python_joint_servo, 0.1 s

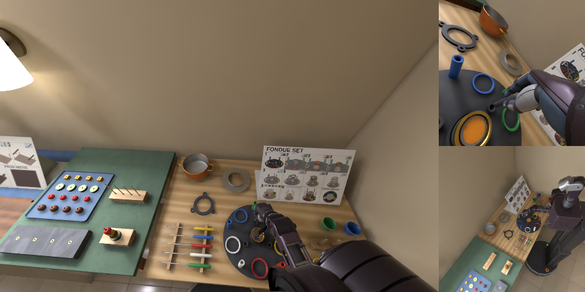R joints -26 12 10 108 14 -45 0, 318 -261 98, 3 -1 -100, 99 -10 3, 4, tips 13 31 105, 20 47 105, 6 48 106, -8 34 49, -18 34 45. Torso joints 903. Base. Head -17 47. Camera 126 -26 824, 65 -20 -73, -29 -96 0
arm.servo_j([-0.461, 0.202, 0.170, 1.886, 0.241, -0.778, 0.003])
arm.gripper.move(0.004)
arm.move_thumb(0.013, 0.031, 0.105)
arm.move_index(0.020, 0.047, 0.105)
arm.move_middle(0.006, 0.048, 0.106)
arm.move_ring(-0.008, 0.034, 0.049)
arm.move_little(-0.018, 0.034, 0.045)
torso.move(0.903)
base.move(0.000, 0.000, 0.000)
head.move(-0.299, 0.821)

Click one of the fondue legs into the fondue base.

arm.servo_j([-0.457, 0.210, 0.161, 1.862, 0.259, -0.760, -0.006])
arm.gripper.move(0.000)
arm.move_thumb(0.014, 0.040, 0.102)
arm.move_index(0.019, 0.042, 0.104)
arm.move_middle(0.005, 0.043, 0.104)
arm.move_ring(-0.008, 0.035, 0.049)
